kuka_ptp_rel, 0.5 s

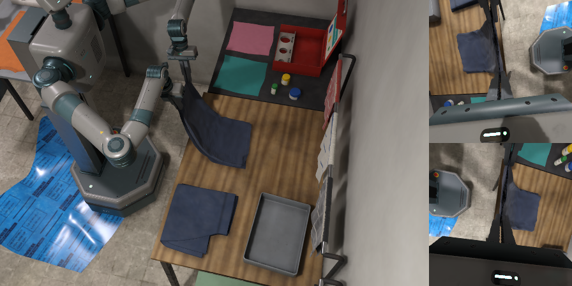R joints 87 36 -81 124 82 -85 -3, 528 -75 1060, 18 21 -96, 98 0 18, 5. L joints 95 37 -91 125 85 -77 -2, 528 83 1060, 17 -21 -96, -98 0 -18, 4. Torso joints 765. Base. Camera 954 -1094 2436, -14 53 -84, 97 22 -2

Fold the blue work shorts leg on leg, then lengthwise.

R: PTP_REL {A1 1.97, A2 -0.31, A3 1.67, A4 -0.83, A5 4.54, A6 -1.52, A7 -0.04}
R: GRIP(2.9)
L: PTP_REL {A1 2.55, A2 -0.07, A3 0.87, A4 -0.79, A5 4.74, A6 -0.89, A7 -0.71}
L: GRIP(0.0)
